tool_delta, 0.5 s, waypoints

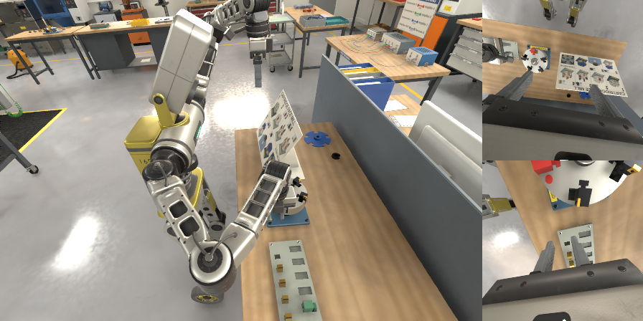R 69 653 433, 0 100 1, 100 0 5, 33. L 35 295 736, 0 100 0, 4 0 100, 110. Base. Camera 1688, -5 67 74, 100 7 0

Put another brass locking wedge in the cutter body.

R390499567500499500500 L500500500500500500500 B500500500
